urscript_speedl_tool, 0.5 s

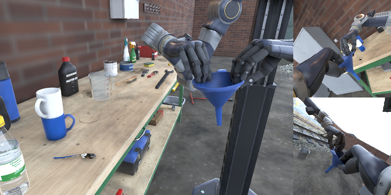R 150 135 488, 36 78 -52, 33 -62 -71, 0, tips 15 38 124, 21 52 126, 4 50 124, -13 53 122, -28 49 109. L 217 126 441, -56 83 7, 81 56 -13, 4, tips 15 -35 125, 20 -55 126, 5 -54 125, -13 -57 121, -28 -61 109. Camera 422, 0 36 93, 100 -1 0

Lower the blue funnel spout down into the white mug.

speedl(in_tool([0.000, 0.000, 0.000, 0.00, 0.00, 0.00]), a=5) # right
rq_move(255) # right
set_thumb([-0.003, -0.010, 0.005]) # right
set_index([0.000, 0.005, 0.001]) # right
set_middle([0.000, 0.000, 0.000]) # right
set_ring([0.000, 0.000, 0.000]) # right
set_little([0.000, 0.000, 0.000]) # right
speedl(in_tool([0.000, 0.002, -0.036, 0.00, 0.00, 0.00]), a=5) # left
rq_move(159) # left
set_thumb([-0.001, 0.029, 0.000]) # left
set_index([0.000, -0.034, 0.000]) # left
set_middle([0.000, -0.033, -0.001]) # left
set_ring([0.000, -0.031, 0.000]) # left
set_little([0.000, -0.027, 0.000]) # left
